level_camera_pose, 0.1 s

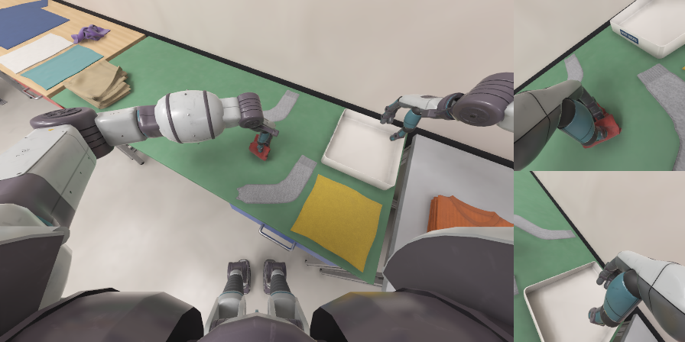R 480 488 424, 0 100 1, -1 -1 100, 55, tips 21 20 153, 30 96 155, 6 96 154. L 26 637 447, -11 97 -21, -48 -24 -84, 10, tips 22 -41 154, 30 -71 155, 6 -71 155. Base. Head 0 63. Camera 1514, 0 89 45, 100 0 0
R620622356500600501499499600055t500500500i500500500m500500500 L507659362489597479452476416010t500500500i500500500m500500500 B500500500 E500500

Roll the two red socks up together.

R620622356500600501499499600056 L508659365484592466458462417000t499497499i500502500m500502499
